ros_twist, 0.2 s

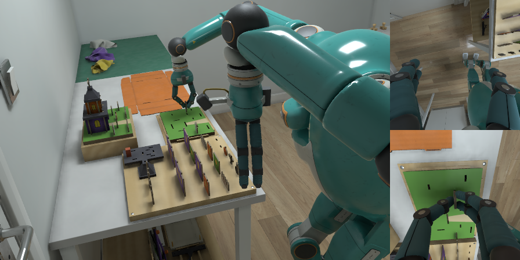R 486 -443 48, -4 0 -100, -96 -26 4, 0, tips 0 -9 145, 12 8 146, -12 7 147. L 329 308 272, 0 0 -100, 0 -100 0, 126, tips 0 75 145, 12 -74 147, -12 -74 147. Base. Camera 392 857 631, 4 -88 -48, -100 -1 -7

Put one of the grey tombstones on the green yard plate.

right_twist: {linear: {x: -0.004, y: 0.003, z: -0.018}, angular: {x: 0.07, y: 0.01, z: 0.04}}
right_gripper: {position: 0.000}
right_thumb: {thumb_x: 0.000, thumb_y: 0.000, thumb_z: 0.000}
right_index: {index_x: 0.000, index_y: 0.000, index_z: 0.000}
right_middle: {middle_x: 0.000, middle_y: 0.000, middle_z: 0.000}
left_twist: {linear: {x: 0.000, y: 0.000, z: 0.000}, angular: {x: 0.00, y: 0.00, z: 0.00}}
left_gripper: {position: 0.126}
left_thumb: {thumb_x: 0.000, thumb_y: 0.000, thumb_z: 0.000}
left_index: {index_x: 0.000, index_y: 0.000, index_z: 0.000}
left_middle: {middle_x: 0.000, middle_y: 0.000, middle_z: 0.000}
cmd_vel: {linear: {x: 0.000, y: 0.000}, angular: {z: 0.00}}
